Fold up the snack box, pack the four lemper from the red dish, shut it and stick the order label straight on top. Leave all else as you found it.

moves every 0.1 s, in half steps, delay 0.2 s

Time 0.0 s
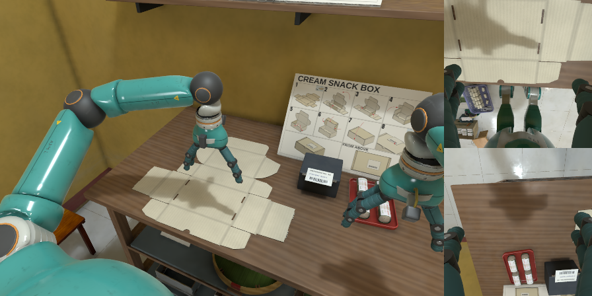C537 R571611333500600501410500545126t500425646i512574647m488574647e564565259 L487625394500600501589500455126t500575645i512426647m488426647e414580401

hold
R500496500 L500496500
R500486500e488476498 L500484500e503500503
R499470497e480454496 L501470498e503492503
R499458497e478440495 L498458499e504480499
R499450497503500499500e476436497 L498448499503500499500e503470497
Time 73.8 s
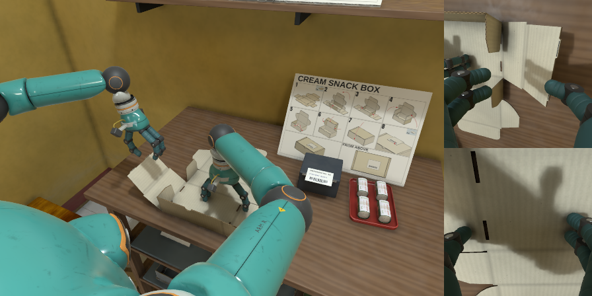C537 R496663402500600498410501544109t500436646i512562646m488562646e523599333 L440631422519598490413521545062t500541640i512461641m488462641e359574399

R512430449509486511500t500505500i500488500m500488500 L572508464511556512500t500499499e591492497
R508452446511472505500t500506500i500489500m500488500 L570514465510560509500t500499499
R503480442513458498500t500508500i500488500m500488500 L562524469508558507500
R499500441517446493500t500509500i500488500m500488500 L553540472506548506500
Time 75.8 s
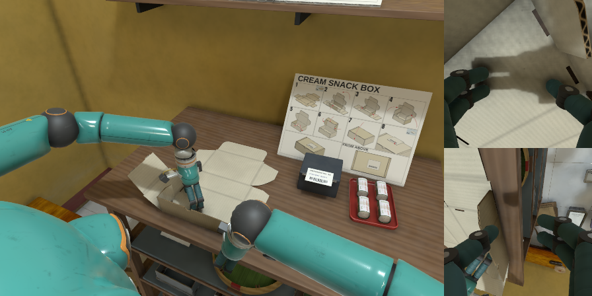C537 R498648352485589543457533416046t500468646i512531647m488531647e561588276 L469664408500600501460499592065t500542641i512459642m488459642e396590395

R502502501
hold
hold
hold
L499500497
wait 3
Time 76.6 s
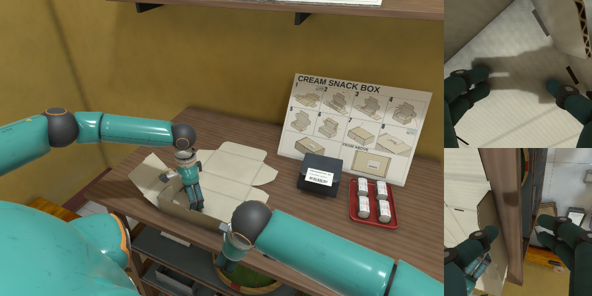C537 R498649352484589543457533416046t500468646i512531647m488531647e561588276 L468664408500600501460499592065t500542641i512459642m488459642e396590395

L500504500
L500508500
L500514500
L500518500
L500522500
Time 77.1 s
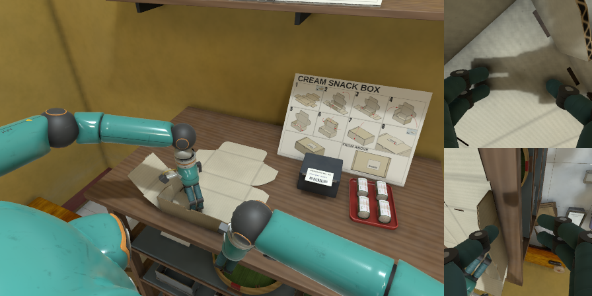C537 R498649352484589543457533416046t500468646i512531647m488531647e561588276 L468665407500600501460499592065t500542641i512459642m488459642e396590395

L500528500t500501501m500500501
L500530500i500500501
R501500503 L500532500
hold
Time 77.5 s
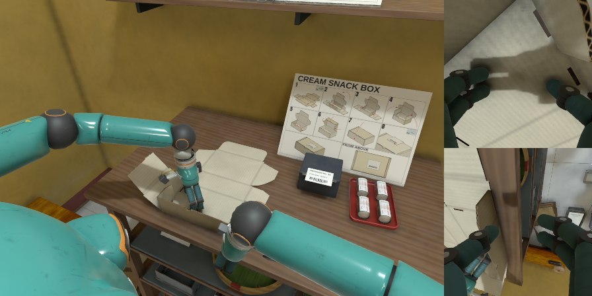C537 R498649351484589543457533416046t500468646i512531647m488531647e561588276 L468665407500600501460500592066t500542641i512459642m488459642e396590395

Lm500500502
Li500500502
Lt500500502
hold
R505504506502500501500 Lt500500502
R508514509504498501500 Lm500499502
R512530514507498504500 L499530502
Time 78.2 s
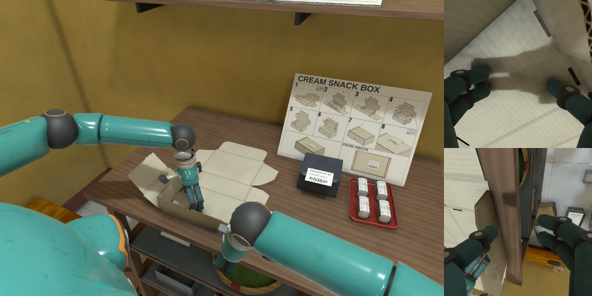C537 R498649351484589543457533416046t500468646i512531647m488531647e561588276 L468665407500600501460499592065t500542641i512459642m488459642e397590395

R519546521510496507500
R523550526510496507500 Lm500499502
R525540533509496505500 Li500500502
R524526539
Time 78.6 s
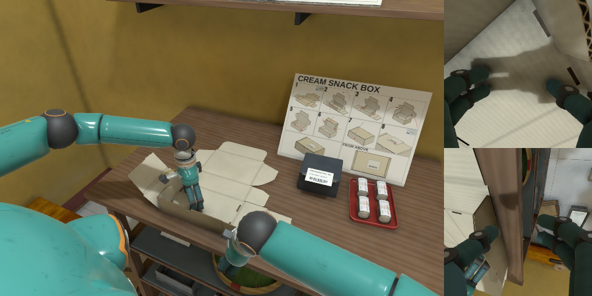C537 R500655353481587546458535417046t500468646i512531647m488531647e561591273 L468665407500600501461499592065t500542642i512459642m488459642e396590395

R522510544499498502500
R517498552492502500500 Lt500501501m500499502
R510492555482504497500
R497488558473504494500t500499500 Li500499501
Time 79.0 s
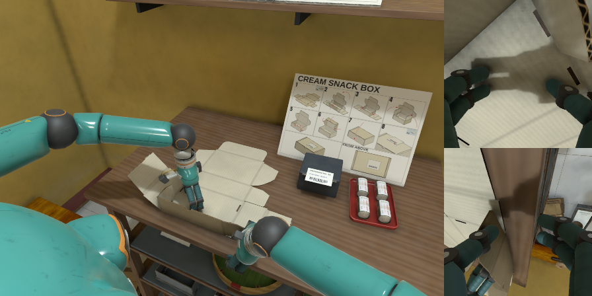C537 R504661361478584549459537417045t500468646i512531647m488531647e560593274 L468664407500600501461500592065t500542642i512459643m488459643e396590395

R485484556463506491500
R473482552457506489500t500498500
R464482549457504489500
R456486541464502489500
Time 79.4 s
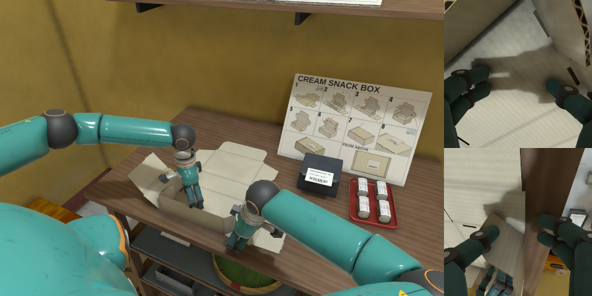C537 R504659371483593533457523413044t500469646i512531647m488531647e556593292 L468664407500600500461500592065t500542642i512459643m488459643e396590395

R453490529475502492500t500498500 Lm500499501
R461496519485500495500 Lt500502500
R473500513492500498500
R485502508
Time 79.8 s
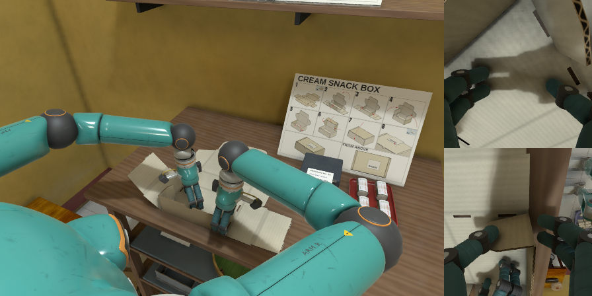C537 R495655379490599508455503411046t500468645i512531647m488531647e545591315 L468664407501600500461500592065t500542642i512459643m488459643e396590395

Lm500498501
Li500499501
Rt500501500
hold
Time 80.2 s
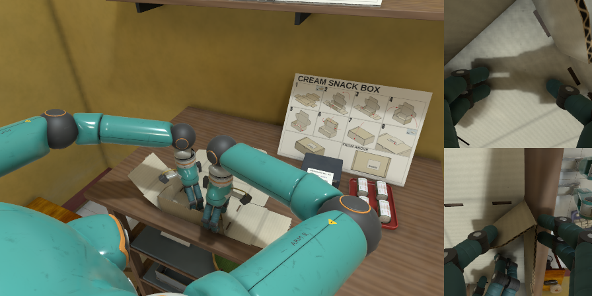C537 R490655380491599505455500411047t500467645i512531647m488531647e542592319 L468665407501600500461500592065t500542641i512459643m488459643e396590395

L500532500t500502501
hold
R503506505t500501500
Li500499501
R503504505
Lt500502502
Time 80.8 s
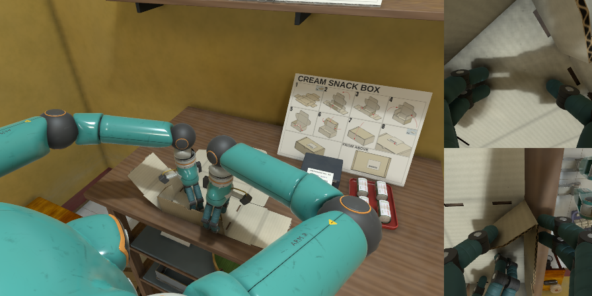C537 R490655380491599505455501411046t500467645i512531647m488531647e542592319 L468665407501600500461500592065t500542641i512459643m488459642e396590395

hold
Ri500496500m500496500
Ri500488500m500488500
R499502504i500488500m500488500
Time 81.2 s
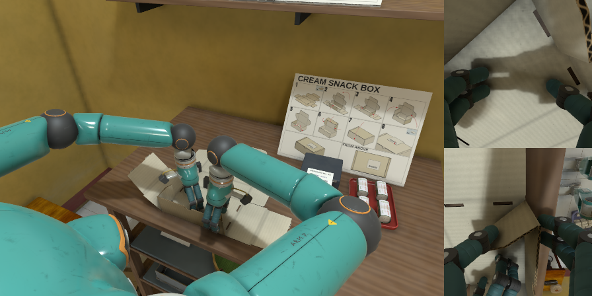C537 R491655380491599505455500410046t500468646i512531647m488531647e542592319 L468665407500600501460499592065t500542642i512459642m488459642e396590395

R495502503t500503500i500500499m500500499
R492502504t500512497i500498498m500499498 Li500498501m500498502
R492502504t500519495i500494497m500494497
R492502504t500511497i500494498m500494498 Lt500503501
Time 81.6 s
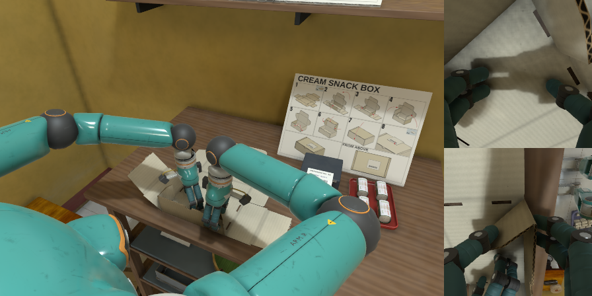C537 R490655380491599505455500411037t500469646i512523646m488523647e542592319 L468665407500600501461499592065t500542642i512459642m488459642e396590395

R491502503i500492498m500492498
R491500503t500503499i500491497m500492497
R492502504t500504498m500492497
R492502504t500511497i500488497m500489497
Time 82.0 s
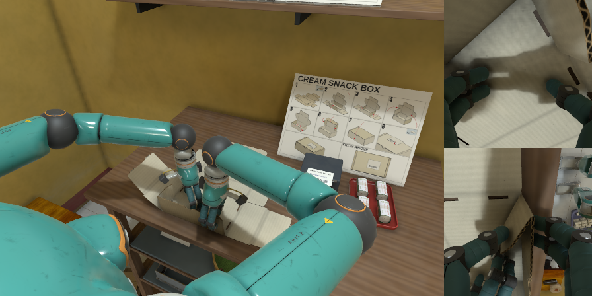C537 R487656380491599505455500410020t500481642i512518644m488518644e541592320 L468665407500600501461499592065t500542642i512459642m488459642e396590395

R493502502i500491498 Lm500497502
R495502503i500492499m500493500
Rt500506500i500494499m500494500e499492504
R499502504t500506499i500493498
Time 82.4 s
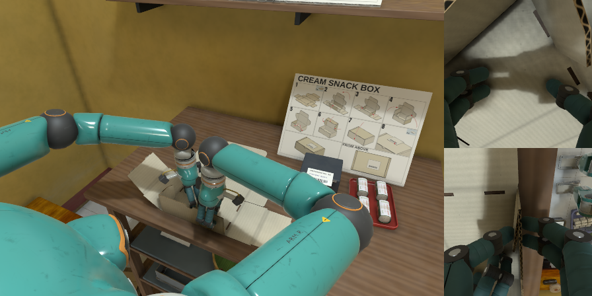C537 R486655380491599505455501410005t500488641i512510643m488510642e540592321 L468665407500600501461499592065t500542642i512459642m488459642e396590395

Rm500494499 Lt500503500
Rt500505499i500496499m500496499
Rt500501500i500498500m500499500
Rt500499501i500500501m500500501
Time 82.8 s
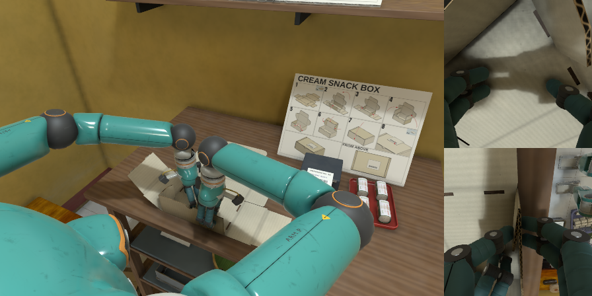C537 R486655380491599505455501411004t500488642i512510644m488509644e540591322 L469665407501600501461500592065t500542642i512459642m488459642e396590395

Rt500498501i500501501m500501501 Lt500503501
Rt500498502i500501501m500501501
Rt500498502
Lm500496502
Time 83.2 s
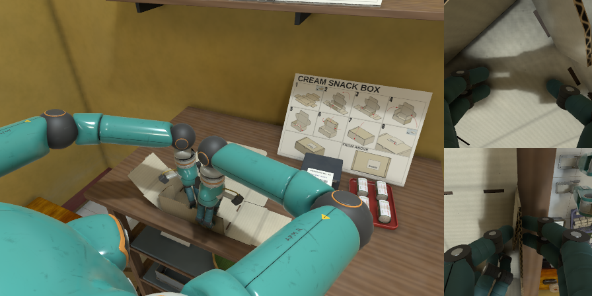C537 R485655380491599505456500410007t500486644i512511645m488511645e540591322 L468665407501600500461500592065t500542641i512459642m488459642e396590395

hold
Ri500500501 Lt500503502i500497501
hold
Ri500499500
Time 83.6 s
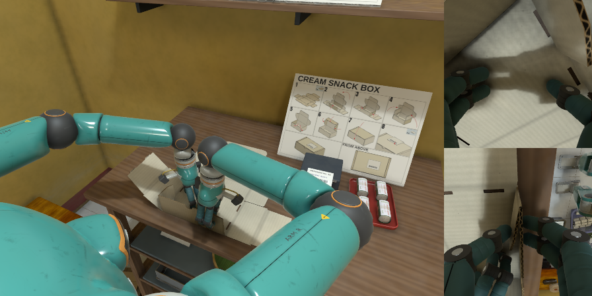C537 R485655380491599505455500410010t500484646i512512645m488511646e540591322 L468665407501600500461500592065t500542641i512459642m488459642e396590395

R503502505t500499500i500500499m500501500
R505502506t500498500i500502499m500502500
R506502506t500496500i500504500m500503500
R509500505t500495500i500504500m500504500
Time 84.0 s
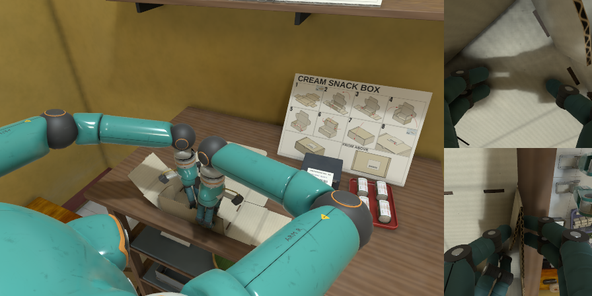C537 R485655380491599505455500410012t500484646i512512646m488512646e540591322 L468665408501600501461499592065t500542642i512459643m488459643e396590395

R509498505497500501500t500490499i500510500m500511500
R511496505t500491499i500509500m500513500 Lt500504501
R513492504t500492500m500508501
R518484503t500497500
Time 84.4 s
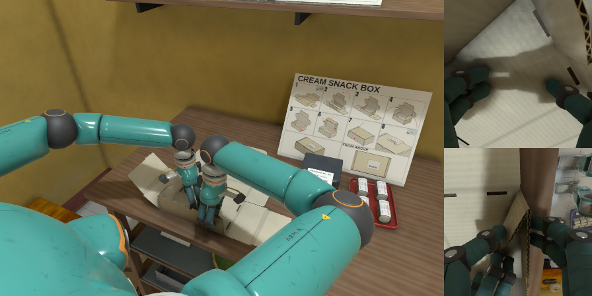C537 R487655380491599504455500410027t500475645i512520646m488520646e540591321 L468665408501600501461499592065t500542642i512459643m488459643e396590395

R520476504t500501500
R520466502t500503499i500498500m500498499
R521458498t500507498i500494499m500495498
R518462497t500508498i500493499m500493498
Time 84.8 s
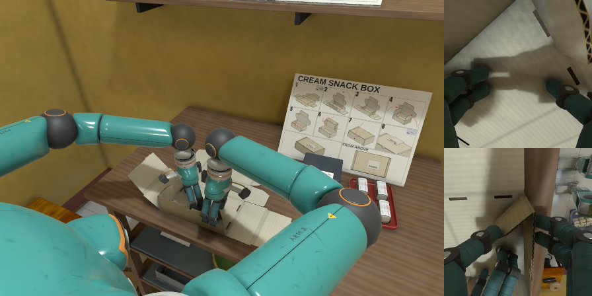C537 R490650381490599504455500411037t500471645i512525646m488526647e542589320 L468665407501600501461499592065t500542642i512459643m488459643e396590395

R513474500t500508499i500494499m500494499
R508490502t500497502i500504501m500503501
Rt500495502 Lt500505501
hold
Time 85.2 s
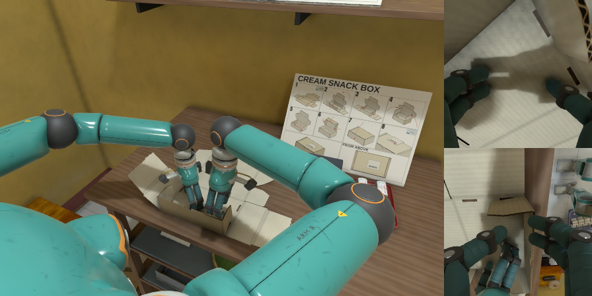C537 R493642380490599504455500410023t500480643i512519645m488520645e544584319 L468665407501600501461499592065t500542642i512459643m488459643e396590395

R501502503
hold
hold
Rt500494502i500506502m500507502
Rt500479505i500521504m500520504
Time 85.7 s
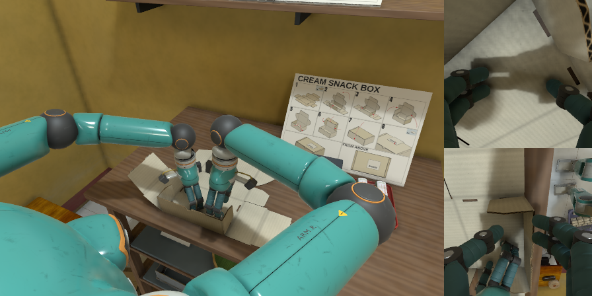C537 R493642380490599504455499410033t500474645i512525646m488524646e544584319 L468665407501600501461500592065t500542642i512459643m488459643e396590395

Rt500465504i500533503m500537503
Rt500462499i500541498m500539499
Rt500470495i500530496
Ri500518496m500516496
